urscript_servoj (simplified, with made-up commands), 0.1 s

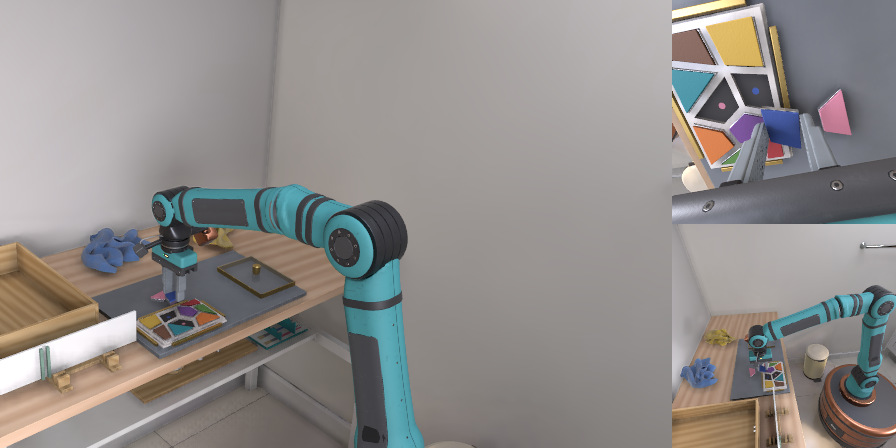R joints -18 11 97 0 71 88, 721 214 61, 0 -1 -100, 94 34 0, 34. Base. Camera -672 705 916, 76 -51 -40, -51 -85 11
servoj([-0.3160, 0.1877, 1.7000, -0.0078, 1.2475, 1.5397])
rq_move(175)
set_base([0.000, 0.000, 0.0000])

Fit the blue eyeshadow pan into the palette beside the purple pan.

servoj([-0.3618, 0.1553, 1.7566, 0.0001, 1.2198, 1.5135])
rq_move(179)
set_base([0.000, 0.000, 0.0001])
